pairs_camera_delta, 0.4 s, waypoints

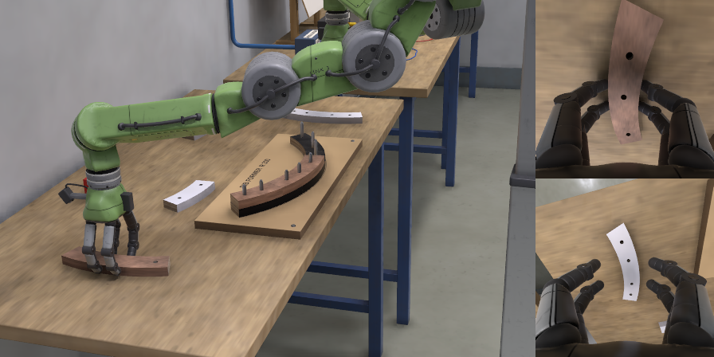R 186 -264 2228, 4 93 37, -49 34 -80, 66, tips 18 -41 147, 18 41 146, -18 41 146, -18 -41 147. L -278 148 1524, 5 93 37, 30 -37 88, 40, tips 19 28 147, 18 -29 147, -18 -28 147, -18 28 147. Base. Camera 710, -5 -93 -37

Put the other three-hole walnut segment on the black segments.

R: position x=+0 y=+0 z=+0 grip=+1 index index_x=+0 index_y=+1 index_z=+0 middle middle_x=+0 middle_y=+0 middle_z=+0 ring ring_x=+0 ring_y=+0 ring_z=+0 | L: position x=+4 y=-56 z=-15 rotation rx=-0.1 ry=-1.9 rz=-0.7 grip=-18 thumb thumb_x=+0 thumb_y=-27 thumb_z=-12 index index_x=+0 index_y=+40 index_z=-19 middle middle_x=+0 middle_y=+40 middle_z=-18 ring ring_x=+0 ring_y=-39 ring_z=-18
